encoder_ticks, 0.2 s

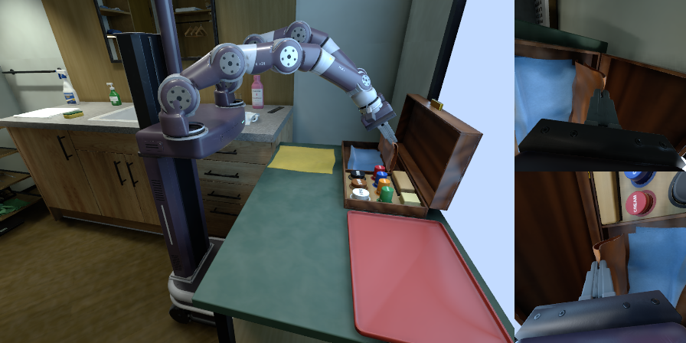R joints -29 62 13 43 -34 33 -35, 685 81 132, 61 -1 -80, -80 2 -61, 2. L joints 8 48 17 67 25 13 -122, 693 254 130, 60 -2 -80, 80 -2 60, 2. Torso joints 700. Base. Camera 453 -807 431, -25 86 -45, 97 26 -4
1717,2750,2195,2541,1662,2427,1645,2,2136,2592,2242,2808,2333,2197,660,2,700,0,0,2048

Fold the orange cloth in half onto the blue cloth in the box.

1711,2728,2226,2565,1636,2406,1681,0,2139,2571,2285,2812,2389,2180,602,0,700,0,0,2048
